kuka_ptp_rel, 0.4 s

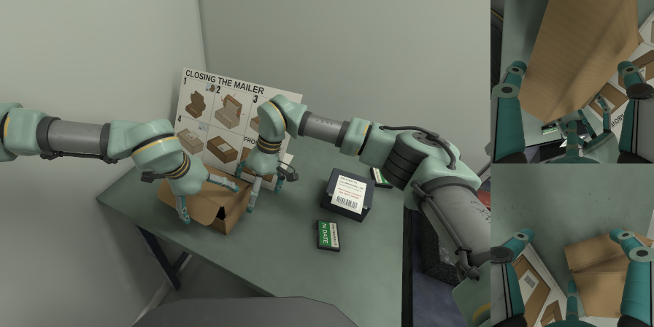R joints 80 19 -85 80 -120 102 103, 529 -39 57, -13 18 -97, -25 95 21, 125, tips 0 -71 147, 61 35 147, -61 35 146. L joints 98 37 -106 121 -131 75 97, 490 98 109, 33 -20 -92, 85 49 19, 142, tips 0 82 146, 71 -41 147, -71 -41 147. Torso joints 432. Base. Camera 110 -1 571, 72 -2 -69, -2 -100 0

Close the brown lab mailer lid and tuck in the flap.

L: PTP_REL {A1 2.75, A2 -5.61, A3 -1.29, A4 -9.88, A5 11.61, A6 1.98, A7 -8.68}
L: SET_middle({middle_x 1.0, middle_y 0.4, middle_z 0.0})
